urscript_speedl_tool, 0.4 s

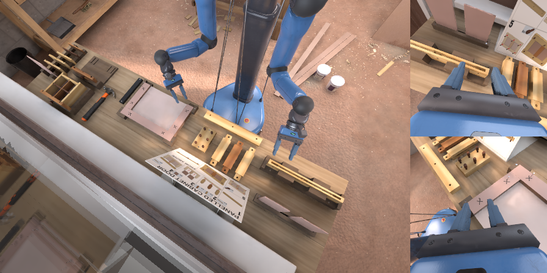R -192 862 543, 34 68 -65, -87 -3 -48, 40. L 283 812 209, -25 64 -72, -94 0 33, 60. Base. Camera 1739, -7 93 35, 100 7 0

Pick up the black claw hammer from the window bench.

speedl(in_tool([-0.010, 0.010, -0.013, -0.04, -0.02, -0.04]), a=5) # right
rq_move(147) # right
speedl(in_tool([0.000, 0.000, 0.000, 0.00, 0.00, 0.00]), a=5) # left
rq_move(93) # left
set_base([0.000, 0.000, 0.000])
